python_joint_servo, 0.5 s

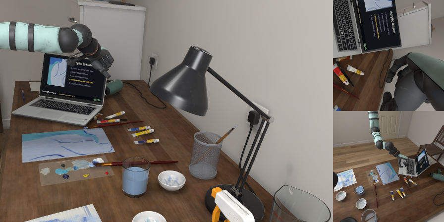R joints 31 14 83 -57 -41 -42, 555 -112 223, 54 -28 -79, 51 86 5, 9, tips 15 30 109, 22 63 110, 5 43 74, -11 40 66, -27 37 60. Torso joints 453. Base. Camera -164 -1015 547, 72 59 -36, 66 -74 11
arm.servo_j([0.537, 0.251, 1.441, -0.998, -0.718, -0.736])
arm.gripper.move(0.009)
arm.move_thumb(0.015, 0.030, 0.109)
arm.move_index(0.022, 0.063, 0.110)
arm.move_middle(0.005, 0.043, 0.074)
arm.move_ring(-0.011, 0.040, 0.066)
arm.move_little(-0.027, 0.037, 0.060)
torso.move(0.453)
base.move(0.000, 0.000, 0.000)

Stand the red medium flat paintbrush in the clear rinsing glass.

arm.servo_j([0.539, 0.254, 1.457, -1.014, -0.728, -0.714])
arm.gripper.move(0.008)
arm.move_thumb(0.016, 0.030, 0.109)
torso.move(0.399)
